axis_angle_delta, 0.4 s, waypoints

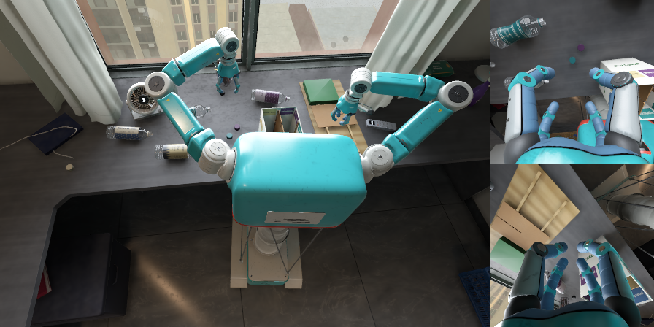R 314 -229 1036, 3 0 -100, -14 99 -1, 24, tips 0 -19 123, 19 0 123, 0 19 123, -19 0 123. L 434 245 1082, 0 0 -100, 72 -70 0, 70, tips 0 42 123, 42 0 123, 0 -42 123, -41 0 123. Base. Camera -433 198 1930, 50 -3 -87, 1 -100 4

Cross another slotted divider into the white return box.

right position: 0.0 0.0 0.0; gripper: 2.4; thumb: 0.0 -0.1 0.0; index: 0.0 0.0 0.0; middle: 0.0 0.0 0.0; ring: -0.1 0.0 0.0
left position: 0.0 0.0 0.0; gripper: 6.9; thumb: 0.0 0.0 0.0; index: 0.1 0.0 0.0; middle: 0.0 0.0 0.0; ring: 0.0 0.0 0.0
base: 1.0 0.7 -9.1
